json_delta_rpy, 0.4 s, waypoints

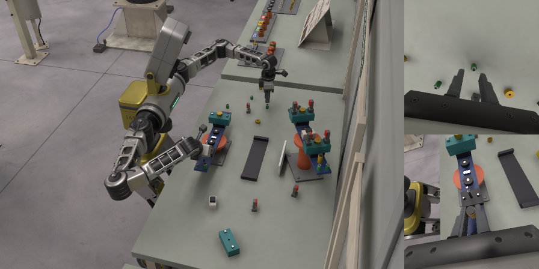R 282 -157 992, 0 70 -71, 100 0 -1, 16. L 448 384 910, 0 0 -100, 28 -96 0, 31. Base. Camera 743 -1414 2206, -26 72 -64, 95 30 -5

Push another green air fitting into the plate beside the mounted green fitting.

{"right": {"position": {"x": -0.3, "y": -0.4, "z": -7.8}, "rotation": {"roll": -0.1, "pitch": 0.0, "yaw": 0.0}, "grip": 0.00}, "left": {"position": {"x": 1.9, "y": -2.1, "z": -13.4}, "rotation": {"roll": 0.0, "pitch": 0.0, "yaw": -0.5}}}
